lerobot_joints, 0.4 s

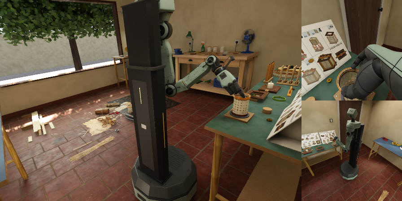R joints 68 1 130 -36 -90 90, 152 -501 154, 26 -60 -76, -92 -38 -1, 40, tips 20 15 149, 20 95 150, 8 53 80, -13 50 71. Torso joints 610. Base. Camera -828 -713 499, 67 64 -37, 67 -74 -8
{"j1.pos": 68.1, "j2.pos": 1.0, "j3.pos": 130.5, "j4.pos": -36.3, "j5.pos": -90.4, "j6.pos": 89.6, "grip.pos": 34, "thumb_x.pos": 20.1, "thumb_y.pos": 15.2, "thumb_z.pos": 148.8, "index_x.pos": 19.8, "index_y.pos": 95.1, "index_z.pos": 149.7, "middle_x.pos": 8.0, "middle_y.pos": 53.0, "middle_z.pos": 80.5, "ring_x.pos": -13.4, "ring_y.pos": 49.7, "ring_z.pos": 71.3, "t1.pos": 609.9, "forward.pos": 0.0, "left.pos": 0.0, "turn_left.pos": 0.0}

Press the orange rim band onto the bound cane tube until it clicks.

{"j1.pos": 68.1, "j2.pos": 0.2, "j3.pos": 128.8, "j4.pos": -36.2, "j5.pos": -88.7, "j6.pos": 90.9, "grip.pos": 22, "thumb_x.pos": 19.7, "thumb_y.pos": 20.6, "thumb_z.pos": 147.9, "index_x.pos": 19.8, "index_y.pos": 91.1, "index_z.pos": 150.1, "middle_x.pos": 8.0, "middle_y.pos": 52.5, "middle_z.pos": 80.8, "ring_x.pos": -13.4, "ring_y.pos": 49.7, "ring_z.pos": 71.2, "t1.pos": 609.4, "forward.pos": 0.0, "left.pos": 0.0, "turn_left.pos": 0.0}
